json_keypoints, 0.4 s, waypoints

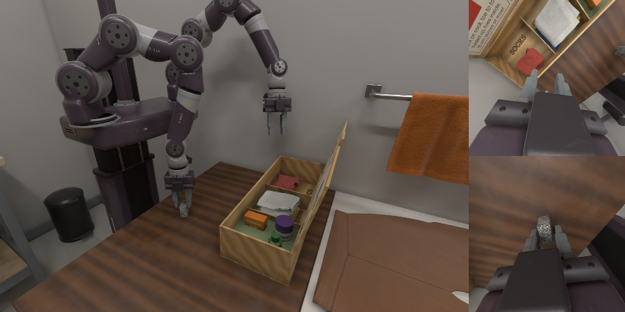R 227 -50 49, 0 1 -100, -86 -52 -1, 34. L 460 239 274, 13 -17 -98, -82 -57 -1, 37. Base. Camera 723 -531 532, -46 79 -41, 87 50 -1
{"right": {"points": [227.0, -50.4, 168.6, 250.4, -35.7, 48.7, 204.3, -63.4, 48.4]}, "left": {"points": [445.0, 259.4, 391.1, 436.8, 222.7, 273.6, 483.4, 255.2, 274.0]}, "base": [0.0, 0.0, 0.000]}

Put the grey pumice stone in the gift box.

{"right": {"points": [226.7, -49.9, 159.0, 250.3, -35.0, 39.2, 204.2, -62.8, 38.7]}, "left": {"points": [445.0, 258.5, 391.2, 436.8, 221.9, 273.7, 483.4, 254.3, 274.0]}, "base": [0.6, 0.0, 0.000]}
